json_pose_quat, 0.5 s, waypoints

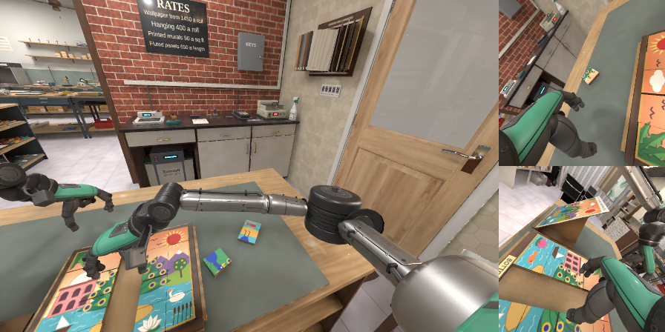R 458 143 67, 4 13 -99, 23 97 13, 73, tips 15 3 124, 24 91 125, 7 91 126, -10 40 66, -22 39 59. L 661 259 74, 4 6 -100, -74 67 1, 72, tips 15 -3 124, 24 -91 125, 6 -91 125, -10 -40 66, -22 -39 59. Base. Camera 148 -33 468, 82 -34 -47, -36 -93 5
{"right": {"position": [0.458, 0.143, 0.067], "rotation": [0.011, 0.115, 0.991, 0.065], "gripper": 0.073, "thumb": [0.015, 0.003, 0.124], "index": [0.024, 0.091, 0.125], "middle": [0.007, 0.091, 0.126], "ring": [-0.010, 0.040, 0.066], "little": [-0.022, 0.039, 0.059]}, "left": {"position": [0.661, 0.259, 0.074], "rotation": [0.029, -0.406, 0.913, 0.021], "gripper": 0.072, "thumb": [0.015, -0.003, 0.124], "index": [0.024, -0.091, 0.125], "middle": [0.006, -0.091, 0.125], "ring": [-0.010, -0.040, 0.066], "little": [-0.022, -0.039, 0.059]}, "base": [0.000, 0.000, 0.000]}

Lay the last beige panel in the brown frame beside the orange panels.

{"right": {"position": [0.442, -0.004, 0.066], "rotation": [0.006, 0.429, 0.903, 0.019], "little": [-0.021, 0.039, 0.059]}, "left": {"position": [0.730, 0.128, 0.058], "rotation": [0.071, -0.478, 0.874, 0.044], "index": [0.024, -0.090, 0.125], "middle": [0.006, -0.090, 0.125], "ring": [-0.010, -0.041, 0.065], "little": [-0.021, -0.039, 0.059]}}
